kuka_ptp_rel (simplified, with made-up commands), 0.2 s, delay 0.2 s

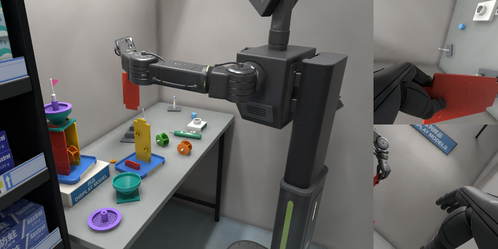R joints -34 35 66 136 109 -52 -32, 351 -373 357, 69 32 -65, 59 27 76, 81, tips 13 -10 103, 18 89 104, 3 90 105, -11 90 102, -24 88 86. L joints 94 25 -87 60 105 -52 -67, 699 83 309, 51 6 -86, -6 100 4, 0, tips 15 -33 104, 18 -47 106, 2 -44 104, -10 -41 102, -23 -42 92. Torso joints 766. Base. Camera -354 984 675, 57 -72 -40, -78 -63 1

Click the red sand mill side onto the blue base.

R: PTP_REL {A1 -0.03, A2 -0.05, A3 0.08, A4 0.11, A5 0.00, A6 -0.01, A7 0.05}
L: PTP_REL {A1 0.02, A2 0.14, A3 0.00, A4 0.20, A5 -0.02, A6 0.03, A7 0.07}
SET_base({forward 1.2, left -21.6, turn_left 6.64})
